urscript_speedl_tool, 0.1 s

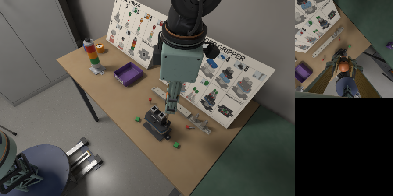R 70 441 306, 0 100 -1, -13 -1 -99, 31. Base. Camera 687, -1 80 60, 100 1 0

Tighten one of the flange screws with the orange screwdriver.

speedl(in_tool([-0.002, -0.005, -0.002, 0.01, 0.03, -1.57]), a=5)
rq_move(255)
set_base([0.000, 0.000, 0.00])
